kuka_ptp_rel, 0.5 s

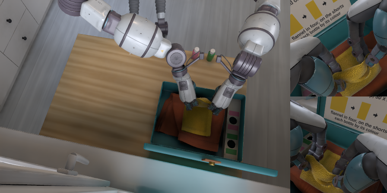R joints 125 9 -114 83 56 -46 105, 840 222 884, 1 36 -93, 100 -4 -1, 1, tips 22 48 152, 31 69 154, 6 71 154. L joints 91 51 -61 84 75 -60 7, 857 308 880, -9 -9 -99, -92 38 5, 4, tips 25 -47 152, 29 -73 154, 6 -70 152. Torso joints 411. Camera 1217 38 1873, -37 -4 -93, 0 100 -4

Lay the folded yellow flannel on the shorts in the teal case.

R: PTP_REL {A1 -3.72, A2 -1.60, A3 2.43, A4 -11.61, A5 16.17, A6 2.20, A7 -16.67}
R: GRIP(0.0)
R: SET_thumb({thumb_x -1.0, thumb_y -6.2, thumb_z 3.1})
R: SET_index({index_x 0.2, index_y 5.0, index_z 2.0})
R: SET_middle({middle_x 0.1, middle_y 2.0, middle_z 1.0})
L: PTP_REL {A1 3.48, A2 -7.90, A3 -1.54, A4 -13.28, A5 2.16, A6 -7.12, A7 -4.72}
L: GRIP(0.2)
L: SET_thumb({thumb_x 0.1, thumb_y -1.1, thumb_z 0.3})
